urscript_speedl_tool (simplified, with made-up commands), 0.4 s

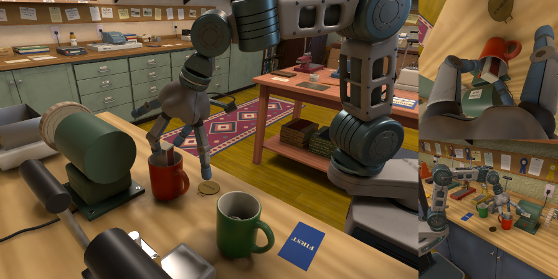R -88 281 525, -36 92 13, -56 -10 -82, 46, tips 0 -33 157, 114 0 146, 0 32 157, -115 0 146. Camera 1269, 1 45 89, 100 -2 0

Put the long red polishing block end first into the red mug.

speedl(in_tool([0.000, -0.001, -0.033, 0.00, 0.00, 0.00]), a=5)
rq_move(173)
set_thumb([0.000, -0.006, 0.000])
set_index([0.012, 0.000, -0.009])
set_middle([0.000, 0.004, 0.001])
set_ring([-0.010, 0.000, -0.008])
